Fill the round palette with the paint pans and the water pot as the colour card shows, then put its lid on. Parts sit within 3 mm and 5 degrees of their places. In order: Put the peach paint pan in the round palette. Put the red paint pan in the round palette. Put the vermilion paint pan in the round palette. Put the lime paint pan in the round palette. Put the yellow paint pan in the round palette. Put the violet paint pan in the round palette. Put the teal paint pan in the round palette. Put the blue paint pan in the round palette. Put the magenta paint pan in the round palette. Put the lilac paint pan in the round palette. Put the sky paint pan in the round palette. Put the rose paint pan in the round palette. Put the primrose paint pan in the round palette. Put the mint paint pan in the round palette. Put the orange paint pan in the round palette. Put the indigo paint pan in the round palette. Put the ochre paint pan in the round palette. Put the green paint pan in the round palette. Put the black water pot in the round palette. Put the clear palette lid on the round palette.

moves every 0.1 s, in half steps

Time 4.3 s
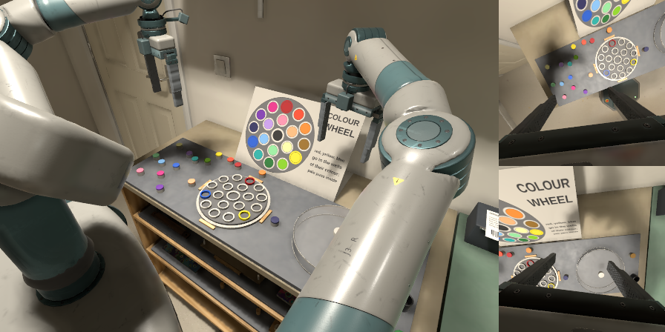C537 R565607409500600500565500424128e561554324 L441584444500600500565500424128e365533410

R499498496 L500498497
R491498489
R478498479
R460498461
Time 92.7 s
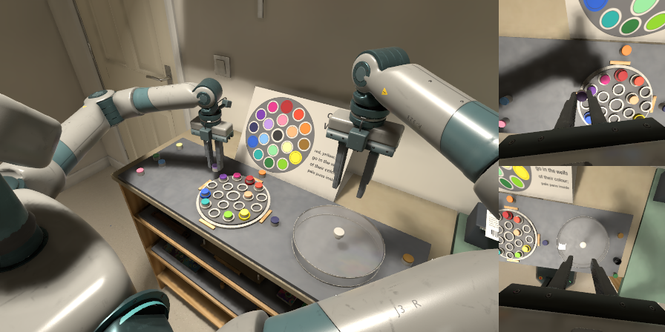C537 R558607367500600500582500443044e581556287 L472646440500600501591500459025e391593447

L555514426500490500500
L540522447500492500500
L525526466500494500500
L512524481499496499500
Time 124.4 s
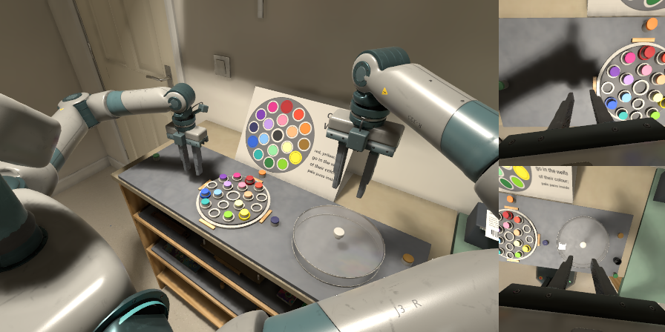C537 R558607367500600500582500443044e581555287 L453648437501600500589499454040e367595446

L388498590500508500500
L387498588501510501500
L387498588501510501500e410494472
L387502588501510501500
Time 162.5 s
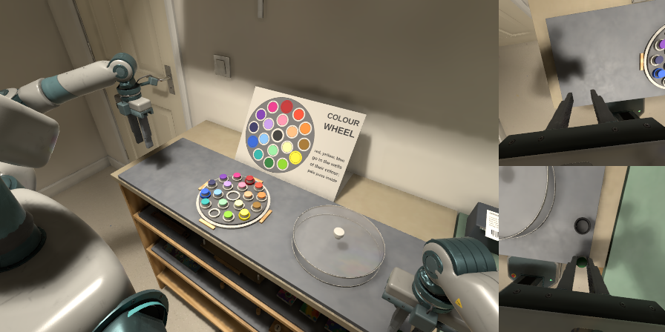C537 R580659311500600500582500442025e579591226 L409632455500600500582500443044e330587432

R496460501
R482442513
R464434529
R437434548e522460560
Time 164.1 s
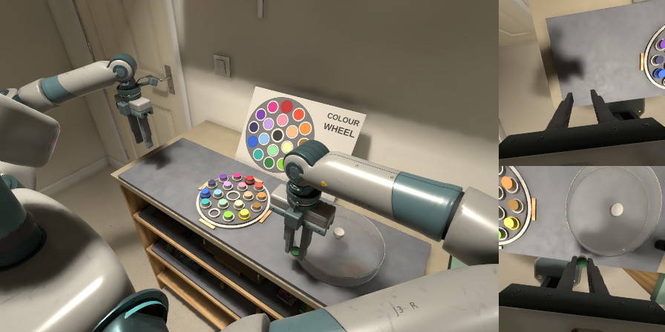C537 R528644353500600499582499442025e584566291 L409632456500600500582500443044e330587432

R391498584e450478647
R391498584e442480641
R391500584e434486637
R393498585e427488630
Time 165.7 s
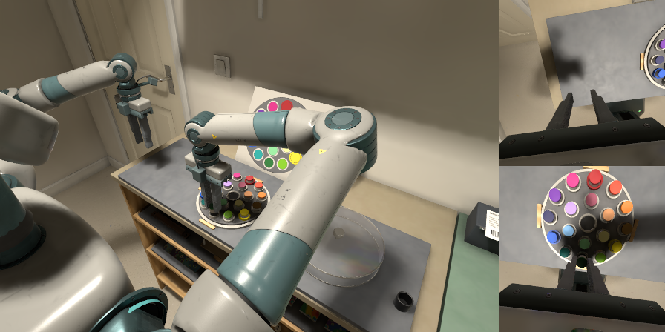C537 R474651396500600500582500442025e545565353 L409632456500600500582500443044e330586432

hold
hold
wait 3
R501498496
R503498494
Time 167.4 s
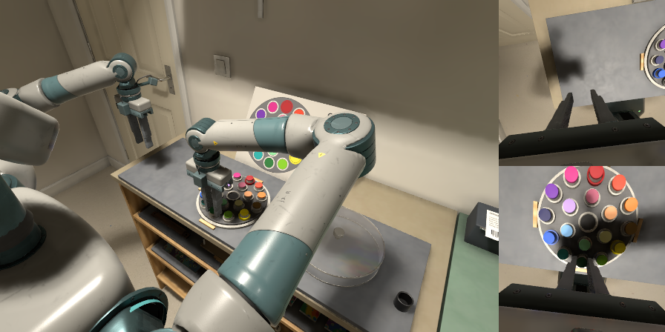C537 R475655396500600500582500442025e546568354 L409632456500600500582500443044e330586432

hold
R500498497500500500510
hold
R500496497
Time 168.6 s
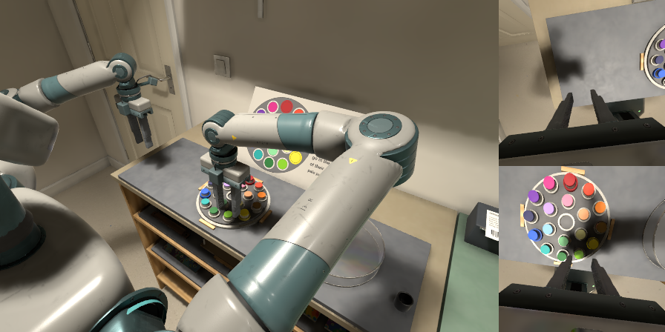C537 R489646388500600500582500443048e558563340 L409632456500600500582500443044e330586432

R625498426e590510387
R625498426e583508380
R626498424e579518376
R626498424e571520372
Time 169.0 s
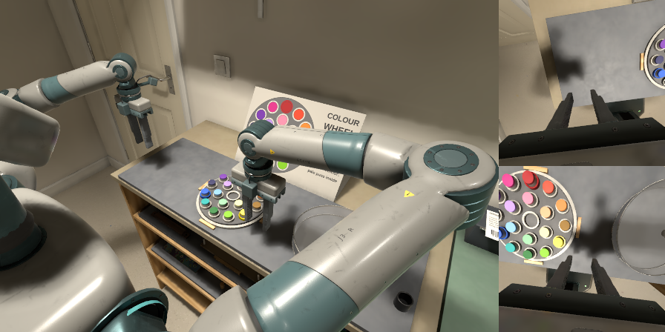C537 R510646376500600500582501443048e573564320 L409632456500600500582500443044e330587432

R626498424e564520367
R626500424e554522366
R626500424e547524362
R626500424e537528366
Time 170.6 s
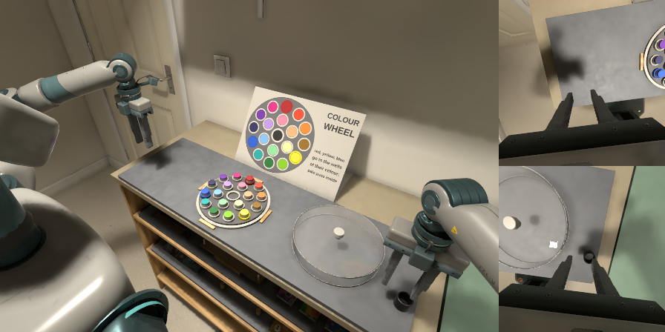C537 R586648331499600500582501443048e586582246 L409632455500600500582500443044e330586432

R514518491
R504514496
hold
hold
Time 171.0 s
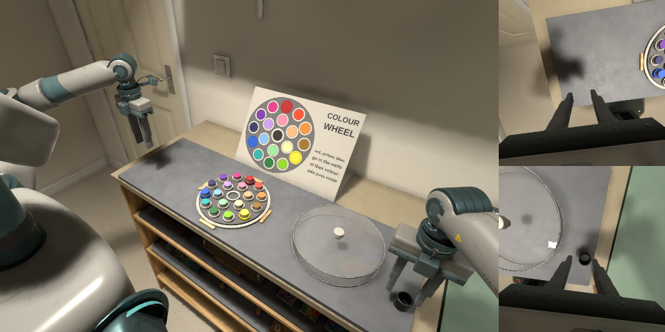C537 R588651330500600500582500443048e586583245 L409632455500600500582500443044e330586432

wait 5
R497498500
hold
hold
R504490496
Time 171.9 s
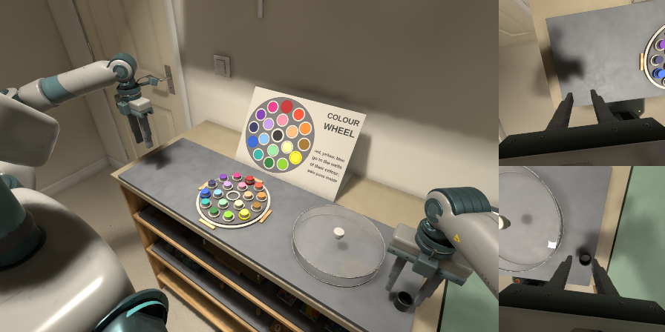C537 R588651331500600500582500443048e586583245 L409632455500600500582500443044e330586432

R508484491
R511488491
R507498493
R504506496
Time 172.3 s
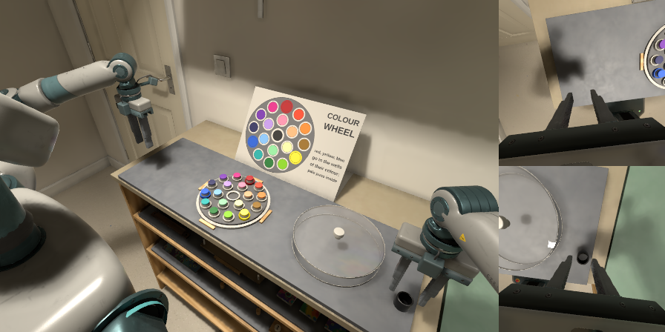C537 R590650330500600500582500442048e586583244 L409632455500600500582500443044e330586432

R500508497
R500506497
hold
hold
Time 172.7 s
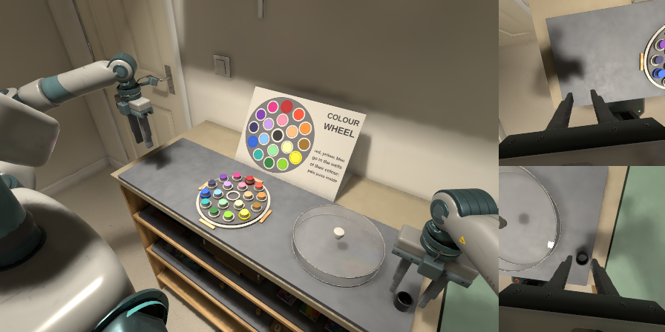C537 R590651329500600500582500443048e586584244 L409632455500600500582500443044e330586432

hold
R499522499
R497542497
R499546496
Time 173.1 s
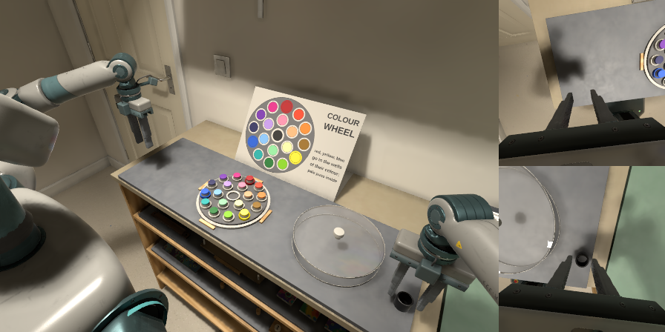C537 R590655329500600500582500443048e586585244 L409632455500600500582500443044e330586432

R500528497
hold
hold
R497500500
R497500500500500500460
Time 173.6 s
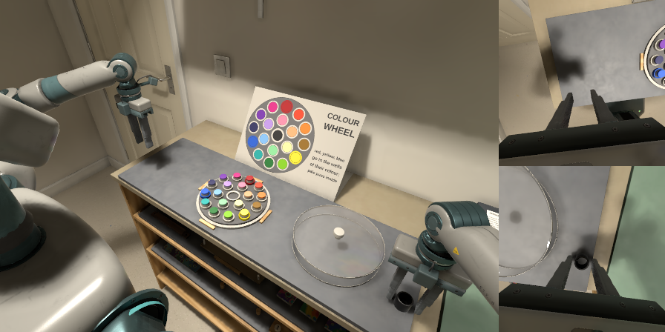C537 R590658329500600500582500443048e586586244 L409632455500600500582500443044e330586432

R499500499500500500460
R499498499500500500460
R499498499500500500490
R499486499500500500490
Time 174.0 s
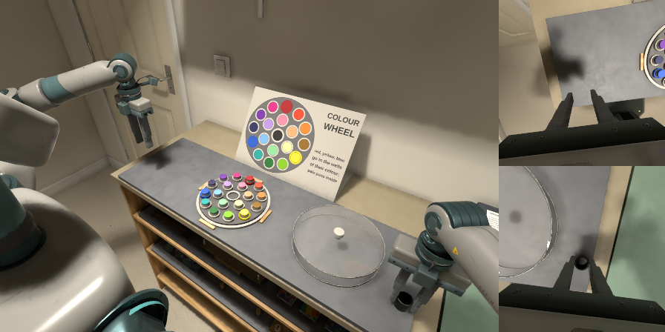C537 R590658329500600500582500442033e586586244 L409632455500600500582500443044e330586432

R499468499500500500490
R490448507e500478508
R475436520
R451434539
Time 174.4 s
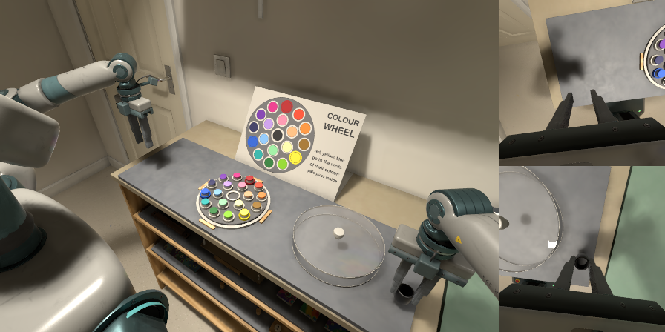C537 R588650331500600500582500442033e586583245 L409632455500600500582500443044e330587432

R427436558
R412436571
R405434575e504446590
R402444578
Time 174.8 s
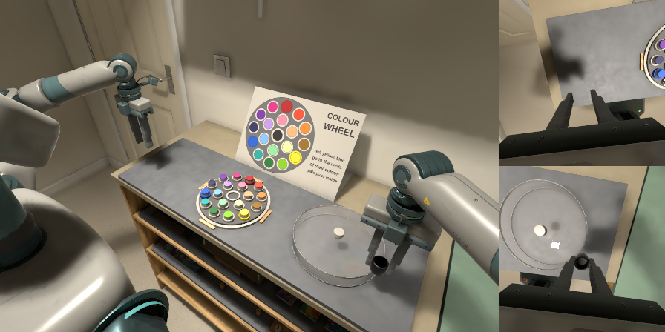C537 R574640343500600500582499442033e587577257 L409632456500600500582500443044e330587432

R400462581
R397484584
R394496587e491468619
R394500587e485468619
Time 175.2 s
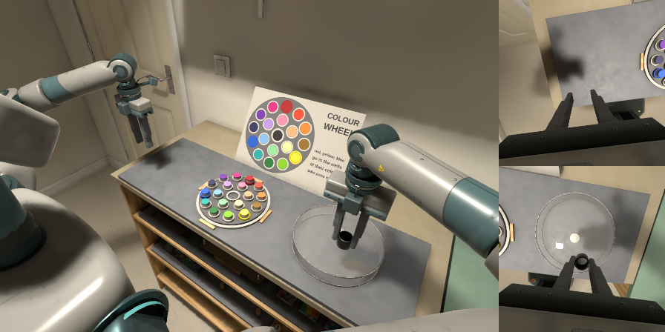C537 R557637357500600499582499442033e586569275 L409632456500600500582500443044e330587432

R393498585e478470623
R393498585e472474624
R394498587e465478625
R394498587e460482625
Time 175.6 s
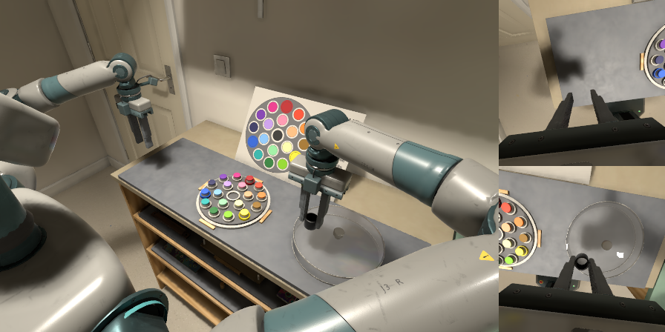C537 R540637372500600499582499442033e582564296 L409632456500600500582500443044e330587432

R395498585e454484622
R395500585e447486621
R394502584e441488618
R395508585e436498618
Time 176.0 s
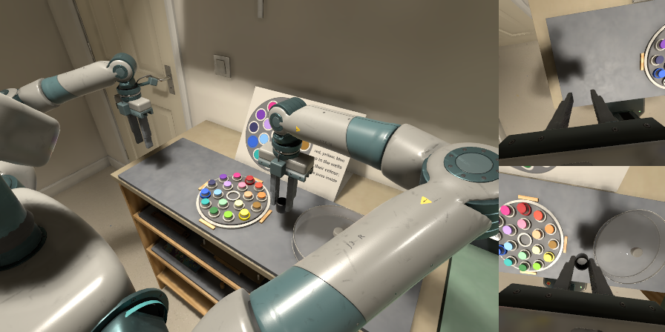C537 R524637385500600499582499442033e574561316 L409632456500600500582500443044e330587432

R395514585e431502614
R397522584e428510612
R397526584e424516607
R400528581e421518602
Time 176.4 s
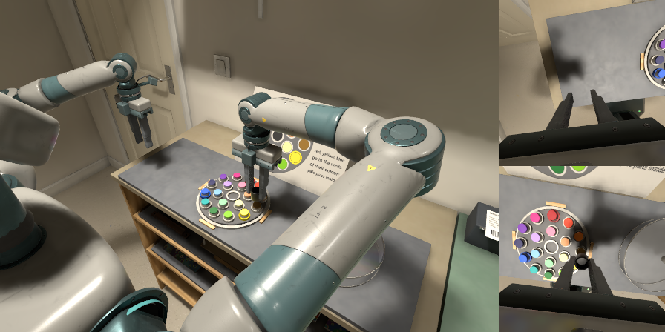C537 R505641401500600499582499442033e562561335 L409632456500600500582500443044e330586432

R404530577e418518593
R415528568e426520579
R432528553
R451528539
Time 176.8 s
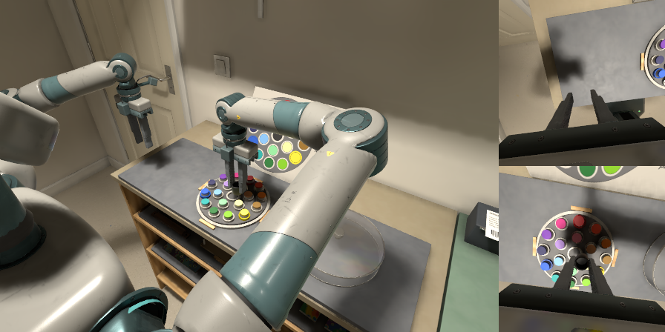C537 R491646413500600499582499442033e549564350 L408632456500600500582500443044e330586432

R469526523
R483524512
R493518504
R497510500
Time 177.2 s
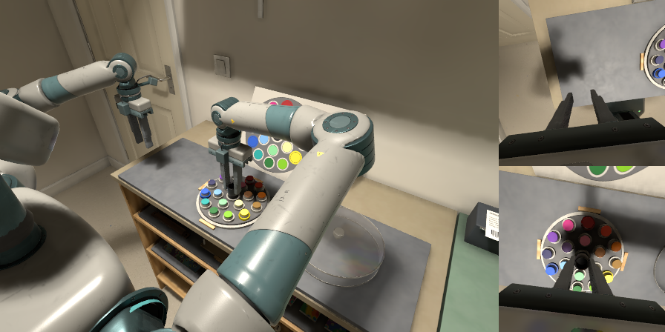C537 R488650415500600500582500443033e545568354 L409632456500600500582500443044e330586432

hold
R500500497
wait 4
R503498497
R504498496
hold
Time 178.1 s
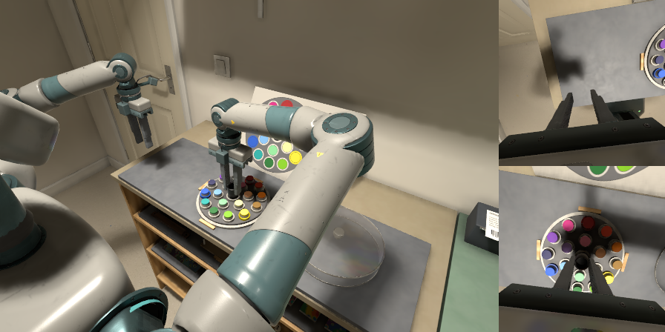C537 R488650415500600500582500443033e545568354 L409632456500600500582500443044e330586432

R501498496
hold
hold
R499508496
R499518496
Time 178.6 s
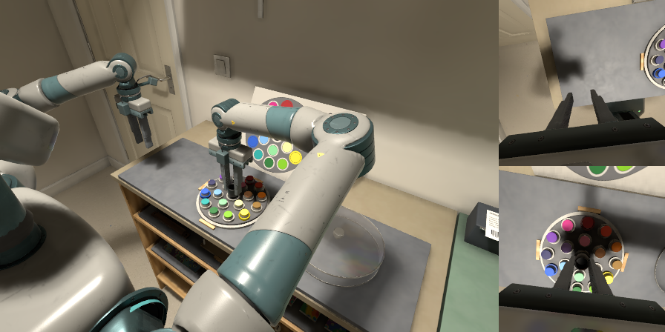C537 R488651415500600500582500442033e545568354 L409632456500600500582500443044e330586432

R499522496
R499518496
hold
hold
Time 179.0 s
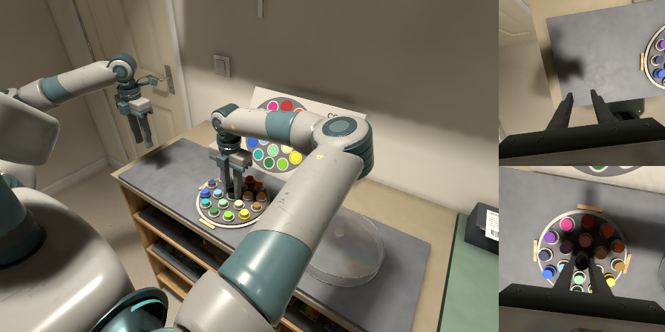C537 R488654415500600500582500442033e546570354 L409632456500600500582500443044e330586432

R500500497
hold
hold
R500498497500500500510
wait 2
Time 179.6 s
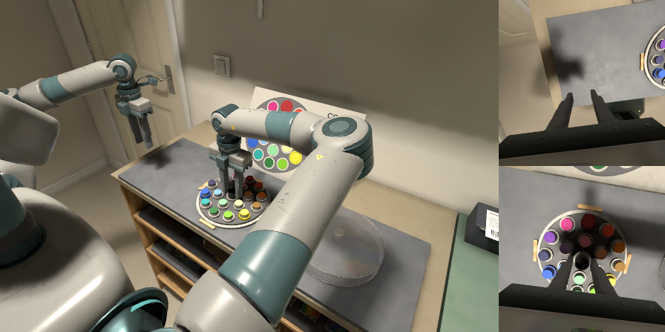C537 R488654415500600500582500443043e545570354 L409632456500600500582500443044e330586432

hold
R500488497
R500470497
R511450491
R528436480
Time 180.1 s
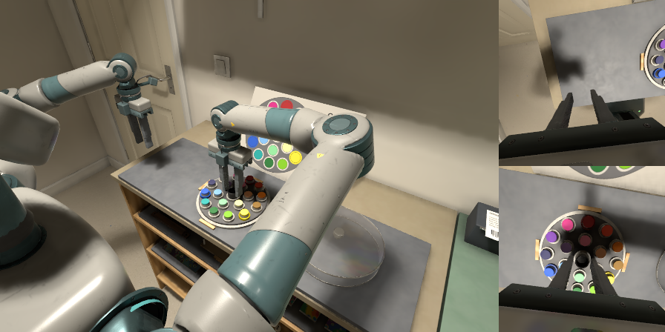C537 R488651415500600500582500443043e546568354 L409632456500600500582500443044e330586432

R552432464
R576434451e557462435
R595446439e569472422
R606460433e575480414
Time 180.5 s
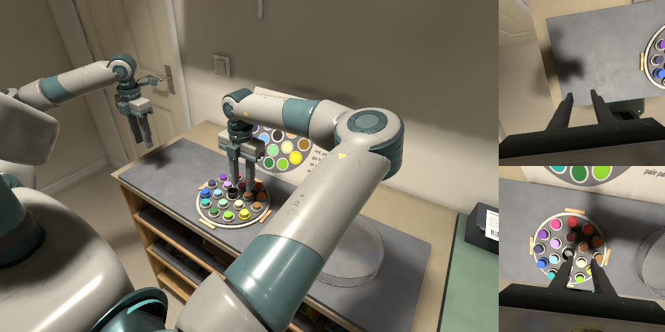C537 R499640408500600500582500443043e554562344 L409632456500600500582500443044e330586432

R609478430e578494408
R611488429
R612496427
R612498427
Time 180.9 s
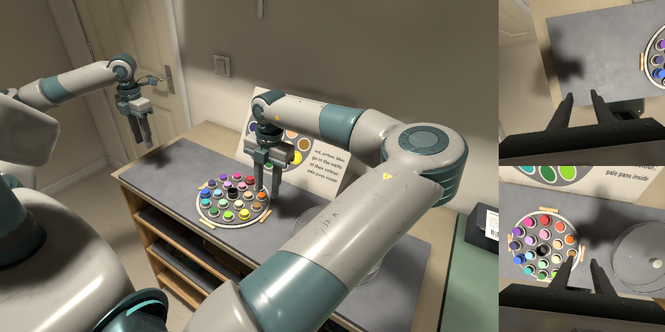C537 R517637397500600500582500443043e567561328 L409632456500600500582500443044e330587432

R612500427e562514401
R612500427e556516401
R612498427e551514399
R612498427e546516397
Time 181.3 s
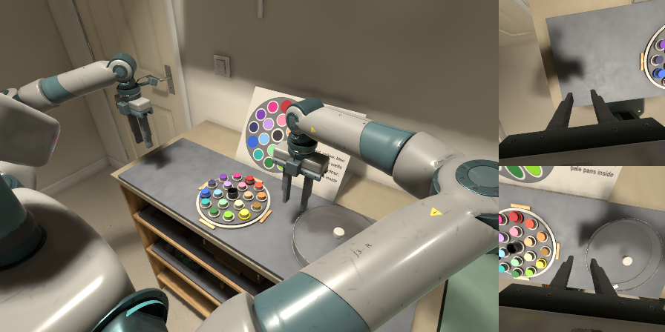C537 R536637385500600500582500443043e577564311 L409632456500600500582500443044e330587432

R609498430e539516402
R604498433
R590502442
R574506452
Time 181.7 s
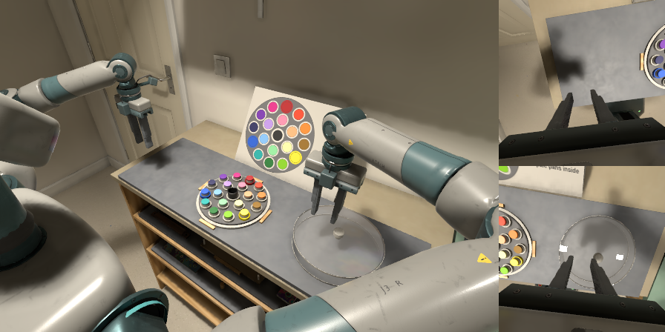C537 R553637374500600500582500443043e583567294 L409632456500600500582500443044e330587432

R552514464
R534518477
R520520486
R510516493
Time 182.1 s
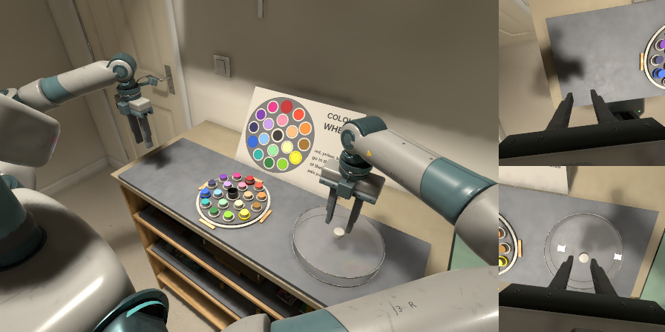C537 R560640370500600500582500443043e585570288 L409632456500600500582500443044e330587432

R503512497
hold
hold
hold
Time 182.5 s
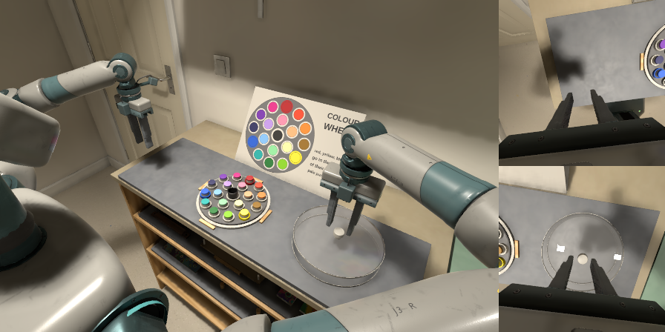C537 R561642370500600500582500442043e585571288 L409632456500600500582500443044e330587432

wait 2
R501522496
R501544496e504518501
R503548494
R503530497
